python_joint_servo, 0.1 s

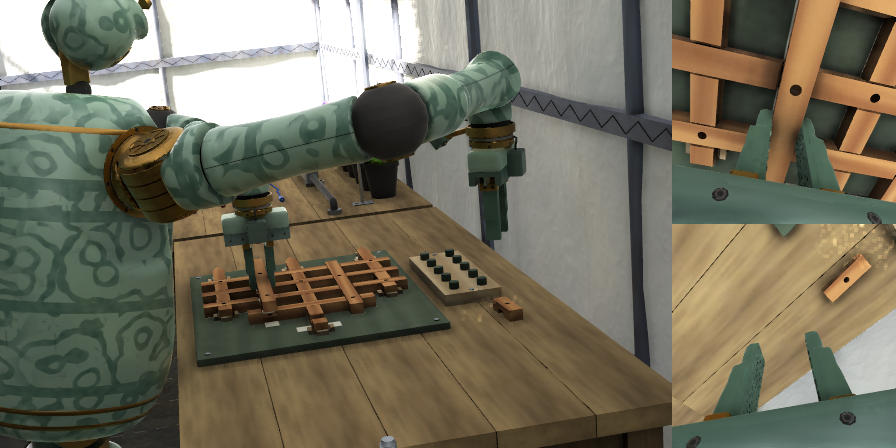R joints 127 65 -112 90 -115 109 -130, 521 -425 154, 0 0 -100, 88 48 0, 37. L joints 101 15 -98 112 115 -99 6, 399 8 39, 0 0 -100, 85 -53 0, 21. Torso joints 236. Base. Camera -567 -1386 515, 62 75 -23, 75 -65 -10
right.servo_j([2.221, 1.134, -1.963, 1.578, -2.008, 1.910, -2.275])
right.gripper.move(0.037)
left.servo_j([1.754, 0.263, -1.717, 1.953, 2.013, -1.730, 0.099])
left.gripper.move(0.021)
torso.move(0.236)
base.move(0.000, 0.000, 0.000)

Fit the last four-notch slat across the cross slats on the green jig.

left.servo_j([1.727, 0.259, -1.728, 1.944, 1.977, -1.717, 0.094])
left.gripper.move(0.000)
base.move(0.000, 0.000, 0.001)
